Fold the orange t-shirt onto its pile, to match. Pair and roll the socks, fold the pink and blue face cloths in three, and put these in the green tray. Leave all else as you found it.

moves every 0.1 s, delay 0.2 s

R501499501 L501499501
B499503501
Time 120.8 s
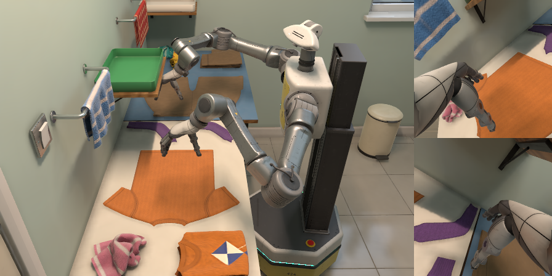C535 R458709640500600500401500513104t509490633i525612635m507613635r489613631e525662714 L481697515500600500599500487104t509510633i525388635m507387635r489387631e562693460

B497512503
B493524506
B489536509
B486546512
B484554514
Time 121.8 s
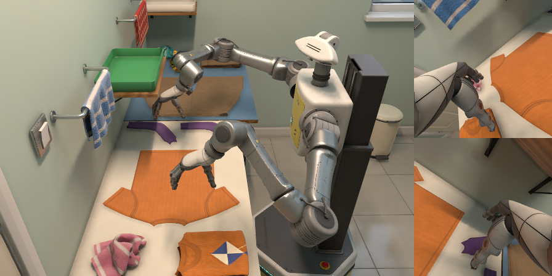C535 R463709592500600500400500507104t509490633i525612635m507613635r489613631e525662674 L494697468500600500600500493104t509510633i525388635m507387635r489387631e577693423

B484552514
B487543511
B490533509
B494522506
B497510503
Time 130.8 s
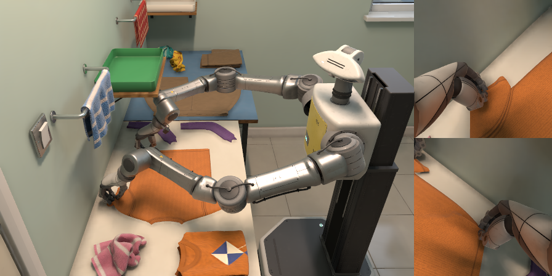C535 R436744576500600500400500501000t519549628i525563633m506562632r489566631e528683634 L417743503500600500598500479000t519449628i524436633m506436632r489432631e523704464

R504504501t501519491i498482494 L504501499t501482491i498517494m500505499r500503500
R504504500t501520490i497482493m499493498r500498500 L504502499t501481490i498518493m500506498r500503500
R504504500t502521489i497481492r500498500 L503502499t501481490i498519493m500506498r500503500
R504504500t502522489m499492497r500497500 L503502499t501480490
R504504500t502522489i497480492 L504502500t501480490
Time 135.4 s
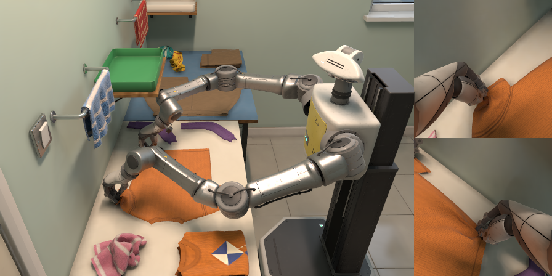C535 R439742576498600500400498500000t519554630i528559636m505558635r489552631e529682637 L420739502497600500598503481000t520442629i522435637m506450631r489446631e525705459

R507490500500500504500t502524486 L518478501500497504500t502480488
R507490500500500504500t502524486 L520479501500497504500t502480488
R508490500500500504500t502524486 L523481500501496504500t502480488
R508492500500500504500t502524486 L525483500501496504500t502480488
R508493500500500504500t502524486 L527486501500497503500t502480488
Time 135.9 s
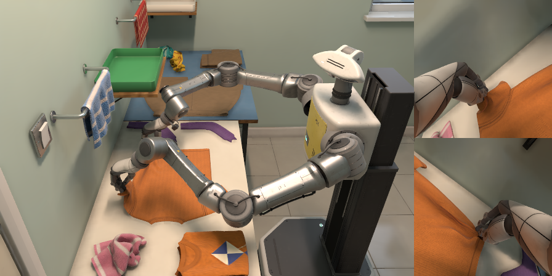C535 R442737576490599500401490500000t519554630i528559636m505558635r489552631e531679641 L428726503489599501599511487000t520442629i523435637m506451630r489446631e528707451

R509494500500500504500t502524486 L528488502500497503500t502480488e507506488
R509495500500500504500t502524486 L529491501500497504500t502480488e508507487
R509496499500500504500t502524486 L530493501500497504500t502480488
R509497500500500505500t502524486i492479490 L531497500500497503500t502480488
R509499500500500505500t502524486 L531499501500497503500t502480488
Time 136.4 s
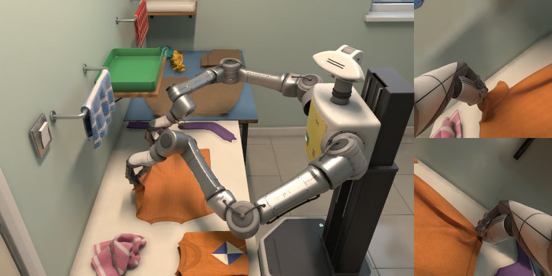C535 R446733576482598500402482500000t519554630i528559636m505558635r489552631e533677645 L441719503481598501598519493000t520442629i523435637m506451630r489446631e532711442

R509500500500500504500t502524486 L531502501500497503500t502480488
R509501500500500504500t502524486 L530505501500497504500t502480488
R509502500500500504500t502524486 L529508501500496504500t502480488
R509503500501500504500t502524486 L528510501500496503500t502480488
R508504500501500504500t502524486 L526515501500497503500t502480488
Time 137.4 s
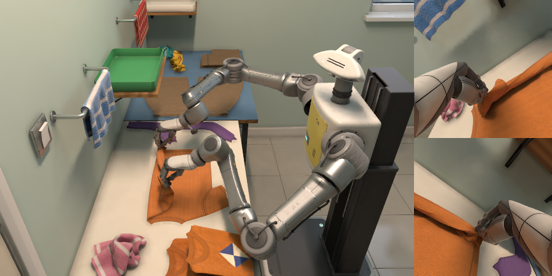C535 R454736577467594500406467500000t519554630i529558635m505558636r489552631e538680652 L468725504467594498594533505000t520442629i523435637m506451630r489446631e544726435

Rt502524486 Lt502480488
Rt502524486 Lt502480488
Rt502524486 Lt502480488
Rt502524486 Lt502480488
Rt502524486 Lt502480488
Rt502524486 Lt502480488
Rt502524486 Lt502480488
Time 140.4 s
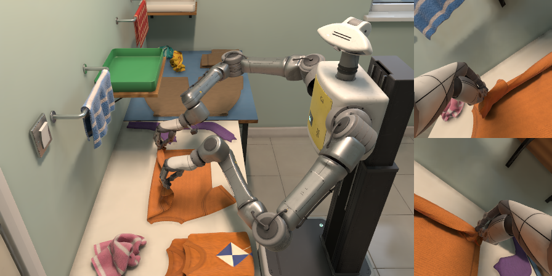C535 R453735576468595500405468500000t519554630i529558635m505558636r489552631e537670649 L468724503467595498594533505000t520441629i523435637m506451630r489446631e553714434

Rt502524486 Lt502480488
Rt502524486 Lt502480488
Rt502524486 Lt502480488
Rt502524486 Lt502480488
Rt502524486 Lt502480488
Rt502524486 Lt502480488e495485492
Rt502524486 Lt502480488e488467482
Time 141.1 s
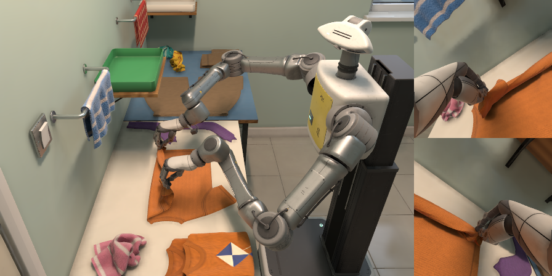C535 R453735576468595500405468500000t519554630i529558635m505558636r489552631e537669649 L468724503467595498594533505000t520441629i523435637m506451630r489446631e553713434

Rt502524486 Lt502480488e483455478
Rt502524486 Lt502480488e482453480
Rt502524486 L501498500t502480488e482451484
Rt502524486 Lt502480488e483451488
Rt502524486 Lt502480488e484451492
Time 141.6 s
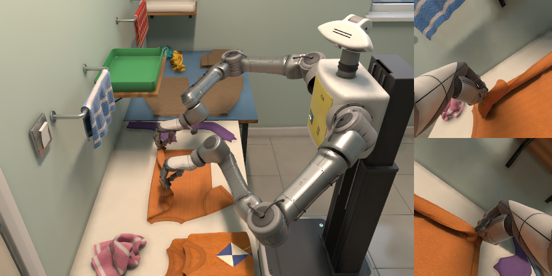C535 R453735576468595500405468500000t519554630i529558635m505558636r489552631e537669649 L468725503467594498594533505000t520441629i523435637m506451630r489446631e547697426

Rt502524486 Lt502480488e485453496
Rt502524486 Lt502480488e489465499
Rt502524486 Lt502480488
Rt502524486 Lt502480488
Rt502524486 Lt502480488
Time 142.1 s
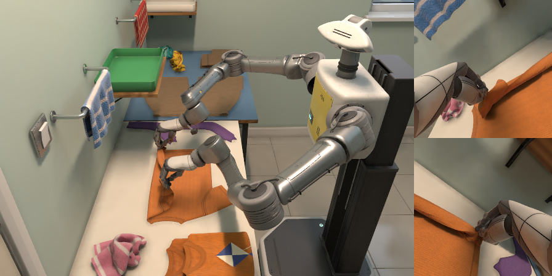C535 R453735576468595500405468500000t519554630i529558635m505558636r489552631e537669649 L468724503467594498594533505000t520441629i523435637m506451630r489446631e540674422

Rt502524486 Lt502480488
Rt502524486 L501499500t502480488
Rt502524486 L502500500t502480488
R502501500t502524486 L506506500500499502500t502480488
R503503500t502524486 L511512500500498503500t502480488
R503505500t502524486 L514516500500498504500t502480488
R503505500t502524486 L514517500500498504500t502480488
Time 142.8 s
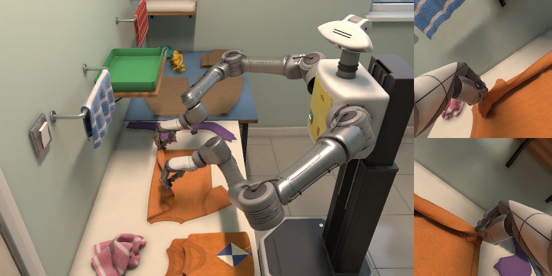C535 R454736576468595500405468500000t519554630i529558635m505558636r489552631e537669649 L469726503466594498594534505000t520441629i523435637m506451630r489446631e540674422

R503504500t502524486 L513518500500498503500t502480488e504516502
R502504500t502524486 L511519501500498502500t502480488e503514503
R502504500t502524486 L511519501500499502500t502480488e503514504
R502504500t502524486 L510517501500499502500t502480488
Rt502524486 L507511500t502480488
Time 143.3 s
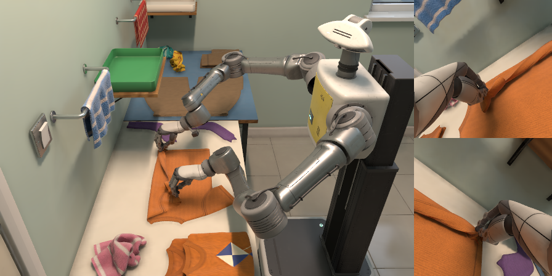C535 R454739576468595500405468500000t519554630i529558635m505558636r489552631e538671649 L475736504461592497592539509000t520441629i523435637m506451630r489446631e542683423

R501500500t502524486 L503503500500500501500t502480488
Rt502524486 L501500500t502480488
Rt502524486 Lt502480488
Rt502524486 Lt502480488
Rt502524486 Lt502480488
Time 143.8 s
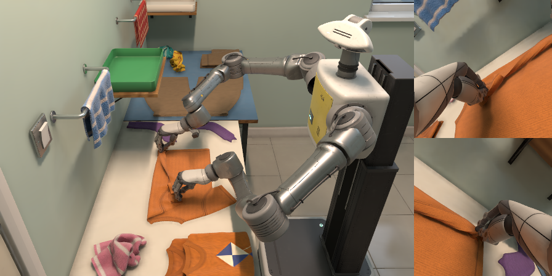C535 R455740576468595500405468500000t519554630i529558635m505558636r489552631e538672648 L477740503459591497591541509000t520441629i523435637m506451630r489446631e544687423

Rt502524486 L500499500t502480488
R501499501t502524486 Lt502480488
Rt502524486 Lt502480488
Rt502524486 Lt502480488
Rt502524486 Lt502480488
Rt502524486 Lt502480488
Rt502524486 Lt502480488
Rt502524486 Lt502480488
Rt502524486 Lt502480488
Rt502524486 Lt502480488
Rt502524486 Lt502480488
Rt502524486 Lt502480488
Rt502524486 Lt502480488
Rt502524486 Lt502480488
Rt502524486 Lt502480488
Rt502524486 Lt502480488
Rt502524486 Lt502480488
Rt502524486 L500499500t502480488
R500497500t502524486 L497491500500501498500t502480488
R500494500500501499500t502524486 L492480499500501497500t502480488
R499491500500501498500t502524486 L490474499500502496500t502480488e492476498
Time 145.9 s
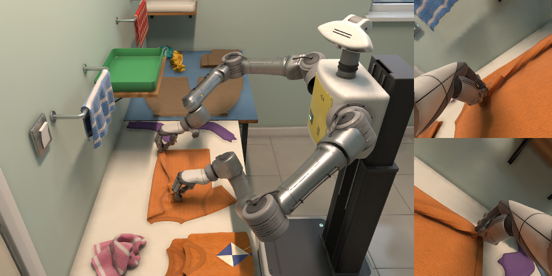C535 R455740576468595500405468500000t519554630i529558635m505558636r489552631e538671649 L477740503459591497591541509000t520441629i523435637m506451630r489446631e544687423

R499491499501500498500t502524486 L489473499500502495500t502480488
R499492499500500498500t502524486 L485475498500503494500t502480488
R498493500500500497500t502524486 L480478498500504494500t502480488
R497492500500500496500t502524486 L477480498500505494500t502480488
R497492500500500496500t502524486 L476481499500505495500t502480488
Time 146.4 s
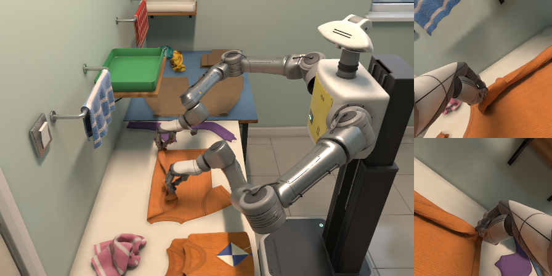C535 R454737576471596500404471501000t519554630i529558635m505558636r489552631e537669648 L471729503467594498594533506000t520441629i523435637m506451630r489446631e541676422

R496494500500500496500t502524486 L474483499500505495500t502480488e492479505
R494496500500500496500t502524486 L472487498500505495500t502480488e492480506
R492498500500500496500t502524486 L471489498500504494500t502480488
R491498500500500495500t502524486 L471491498500504494500t502480488
R490500500500500495500t502524486 L473496499500504495500t502480488
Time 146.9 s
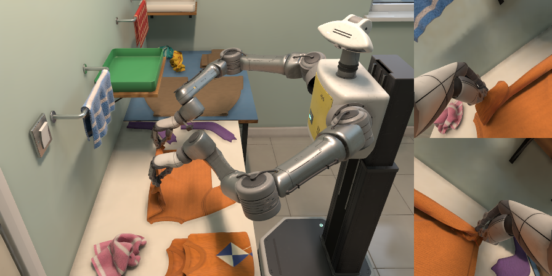C535 R451734576478598501402478501000t519554630i529558635m505558636r489552631e535665646 L458720502477597500597523497000t520442629i523435637m506451630r489446631e537665423

R488503500500500496500t502524486 L476503499500504496500t502480488
R487505500500500496500t502524486 L477507499500504496500t502480488
R487505500500500496500t502524486 L477508499500504496500t502480488
R488506500500500496500t502524486 L479510499499502497500t502480488
R491507500t502524486 L482514500499501498500t502480488e489504520
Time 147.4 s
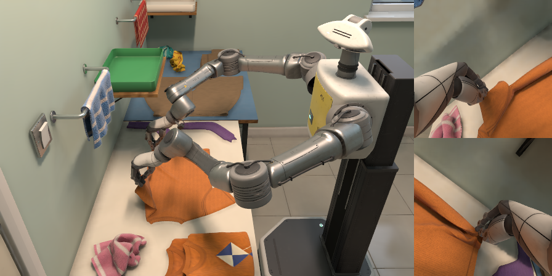C535 R445735576486599501401486501000t519554630i529558635m505558636r489552631e532665641 L444720502487599501599513489000t520441629i523435637m506451630r489446631e532661430

R492507501500500498500t502524486 L483515500500501498500t502480488
R493507501500500498500t502524486 L485514500500501499500t502480488
R498502500500500501500t502524486 L502509500500499502500t502480488
R506498500500500505500t502524486 L523504499500497505500t502480488
R511495500500500507500t502524486 L534499499501496507500t502480488
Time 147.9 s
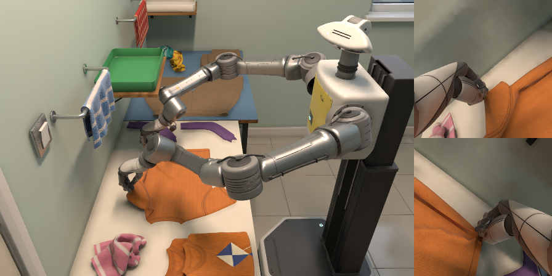C535 R440739576492600501400492501000t519554630i529558635m505558636r489552631e530667636 L433728502493600501599507486000t520441629i523435637m506451630r489446631e528662438

R512495499500500506500t502524486 L535497500501495507500t502480488
R510497500500500505500t502524486 L532498501500495506500t502480488e511509485
R509498500500500504500t502524486 L531499501500495505500t502480488e509506488
R509499500500500504500t502524486 L530502501500495505500t502480488
R510499500500500505500t502524486 L530506500500495506500t502480488
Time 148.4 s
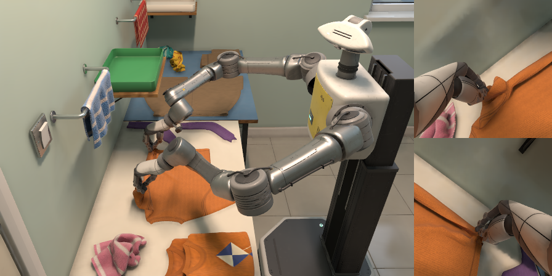C535 R443738576483599501401483501000t519554630i529558635m505558636r489552631e532667640 L447728502482598501598518493000t520441629i523435637m506451630r489446631e534668428

R511499500500500505500t502524486 L529507501500496507500t502480488
R510500500500500504500t502524486 L529508502500496507500t502480488i498527488
R509501500500500504500t502524486 L528512502500496506500t501480488
R509502500500500504500t502524486 L527516501500496505500t501480488e507520500
R509502500500500504500t502524486 L526519501500496505500t501480488r500498500e506519501
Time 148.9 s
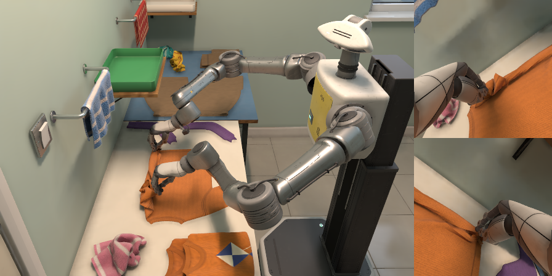C535 R448738576475597500403475501000t519554630i529558635m505558636r489552631e534668644 L462731502470595499595530502000t520441629i524435637m506451630r489446631e540676423

R508502500500500503500t502524486 L525519501499497504500t501480488
R506501500500500502500t502524486 L517513501499498503500t501480488m500501500r500499500
Rt502524486 L507505500500499501500t501485492i494522491m500499501
Rt502524486 Lt501494496i496517494m500497502
R501500500t502524486 L501499500t500501499i498513496m500495502
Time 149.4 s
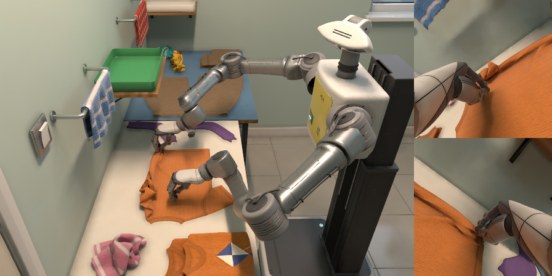C535 R451739576469595500405469501000t519554630i529558635m505558636r489552631e536671647 L474739502463593497592538507000t520441629i527436637m506451630r489445631e543685423

Rt502524486 Lt498510502i500508498m501494503
Rt502524486 Lt498511503i499505499m501494503
R500498500t502524486 L500497500500501499500t498509503i499503500
R496496500500500497500t502524486 L500492501500503496500t498510503i499501500m500495502r500497500
R493494500500500495500t502524486 L499487501500505494500t498512502i500497500m500494501r500494500
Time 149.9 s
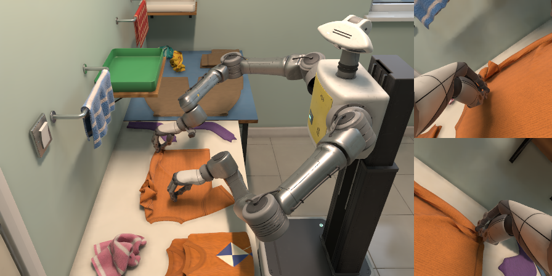C535 R451740576469595500405469501000t519554630i529558635m505558636r489552631e536671647 L474740502463593497592537508000t519448630i526439636m506446633r489445631e544686422

R492492500500500494500t502524486 L499485500500506493500t498512502i500494500m500493501r500491500
R492494500500500494500t502524486 L500485500500507493500t499506501i500496500m500496500r500494500
R490497500500500493500t502524486 L499485501500509492500t499506501i499496500m500495501r500494500
R489499500500500493500t502524486 L498486502500511491500m500496500
R488500500500500493500t502524486 L498486501499512490500t499505500i500495499m500494500r500494500
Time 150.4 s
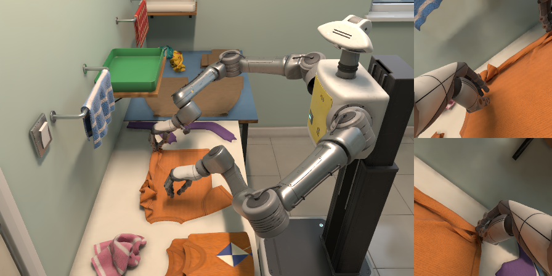C535 R448738576477597500403477501000t519554630i529558635m505558636r489552631e534667644 L474734502472596499596528499011t516463633i526435637m507437635r489437631e543678420

R488500501500500494500t502524486 L499487501499512491500t500502500i500498499m500498499r500498500e496473498
R490502500500500494500t502524486 L499489501499511494500t499503500i500496499m500496500r500496500e498476497
R492504500500500495500t502524486 L499492501499511495500t500502501
R492504500500500495500t502524486 L499493501499512496500t499504500i500496500m500495500r500495500
R491504500500500495500t502524486 L499492501499512496500m500497500r500497500
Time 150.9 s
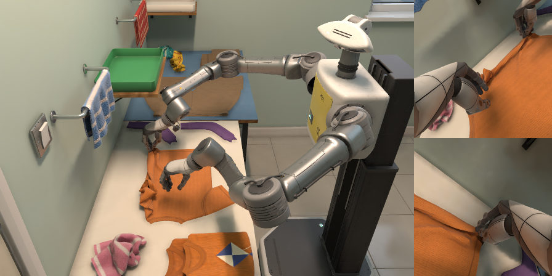C535 R442738576490599501401490500000t519554630i529557635m505558636r489552631e530666638 L473728503487599502597513479020t516468634i525431635m507432635r489431631e542665417

R491504501500500495500t502524486 L499493501499512496500t499504500i500496500m500496500r500496500
R493504500499500496500t502524486 L499493501499511496500t500502500i500498500m500498500r500498500
Rt502524486 L500494500499510497500t499503500i500497500m500497500r500497500
Rt502524486 L501495500499509497500i500498500
R501500501t502524486 L501496501498508497500t499503500i500497500m500497500r500497500
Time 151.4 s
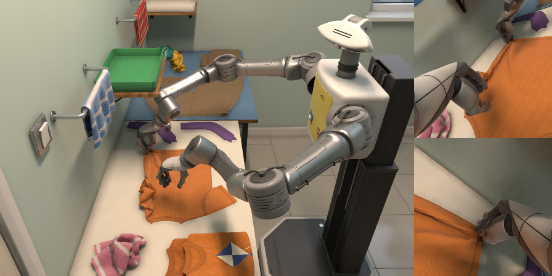C535 R437741576499600500400499501000t519554630i529557635m505558636r489552631e528668631 L472725504495600502591505458031t515473634i525426635m507426635r489425631e541656416

Rt502524486 L500497501499507497500
Rt502524486
Rt502524486
R502499500t502524486
Rt502524486
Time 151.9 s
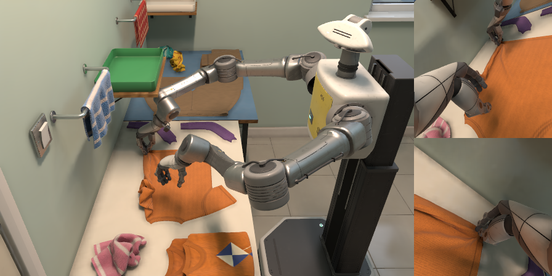C535 R437742576499600500400499500000t519554630i529557635m505558636r489552631e528668631 L472724504500600500584500446037t514476634i525423635m507422635r489422631e541651417

Rt502524486
R501499500t502524486 Lt500501500i500499500m500499500r500499500
R498499500t501518490i493483492m500491495r499501500 L501499500499505500500
R495499500t499504498i495491496m501496497r499504500 L502498500499511500500
R494499500t497488504i495503500m501503500r500508500 L501498500500515501500t500502500i500499500m500499500r500499500e498486503
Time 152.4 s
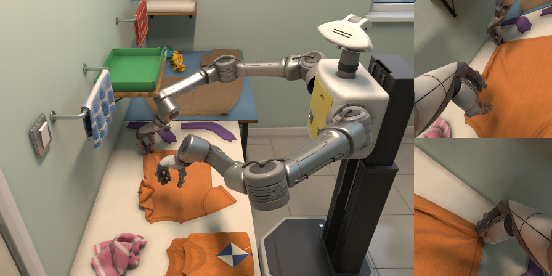C535 R437742576499600500400499500000t519554630i529557635m505558636r489552631e528668631 L472724504500600500584500446038t514476634i525422635m507422635r489421631e541651417

R495499500t497485505i496507501m501503501r500506500 L501499500500516500500m500499500r500499500
R496499500t496479506i497504500m501508501r500507500 L501499500500515500500t500502500i500498500m500498500r500498500
R496500501t496478506i497500499m501507501r500502500 L502499501500515500500
R495499500t498487502i499503500m500506500r500504500 L501499500500515500500t500502500i500498500m500498500r500498500
R495498500t500499500i500501500m500501500r500502500 L501499500500515500500t500501500r500499500
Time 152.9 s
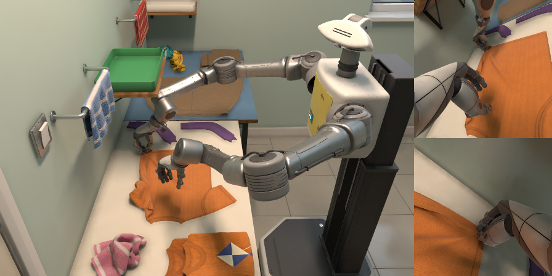C535 R434742576500600500400500500004t517541634i526561635m507561635r488561631e527668628 L472724504500600499567500426042t514478634i525420635m507420635r489419631e540644418

R495498500500500500500t500500499i500504500m500503500r500505500 L501499500500515500500t500502500i500498500m500498500r500498500
R496498500t500498499i500507500m500506500r500507500 L501498500500516500500i500499500m500499500r500499500
R498495500t499493499i500510500m500509500r500510500 L501498501500516500500t500503500i500498500m500498500r500497500
R500492501t498490499i500511500m500510500r500511500 L501499501499516500500t500501500i500499500m500499500r500499500
R505489501500500503500t499492500i500508500m500508500r500508500 L502499501499515499500t500503500i500497500m500497500r500497500
